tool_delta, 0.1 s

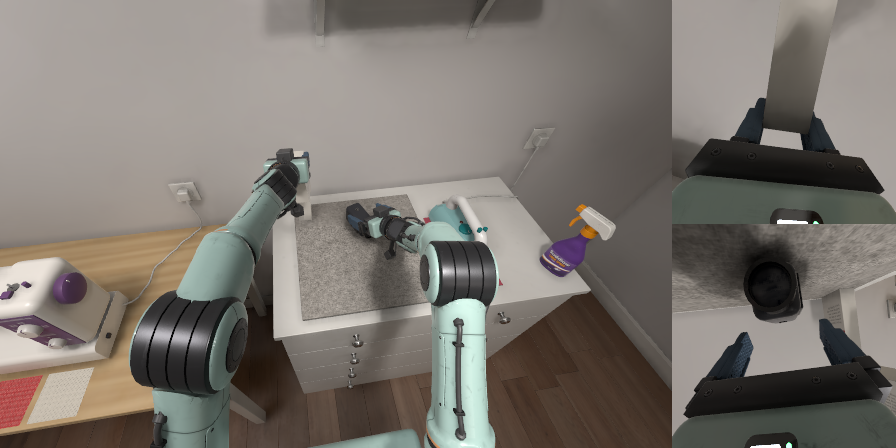R 93 657 610, -43 46 78, -87 0 -49, 94. L -105 442 603, 4 36 93, -100 8 1, 49. Camera 753, 0 76 65, 100 0 0

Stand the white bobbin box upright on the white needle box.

R500500500 L485501519490500506498
